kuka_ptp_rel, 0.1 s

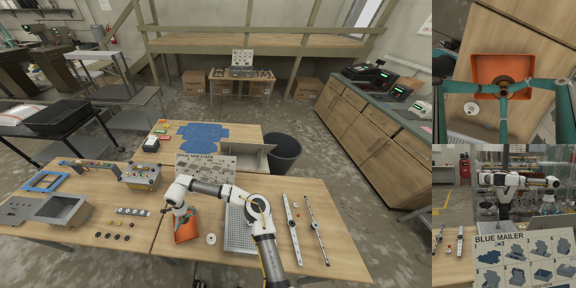R joints 104 -7 -94 74 -82 88 -93, 459 231 81, 0 0 -100, 99 -10 0, 16, tips 0 -16 165, 13 7 167, -12 6 167. Torso joints 252. Base. Camera 172 9 981, 72 9 -69, 13 -99 0

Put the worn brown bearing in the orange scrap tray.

PTP_REL {A1 -0.43, A2 -0.32, A3 -0.31, A4 -0.06, A5 -0.32, A6 -0.39, A7 0.24}
GRIP(1.7)
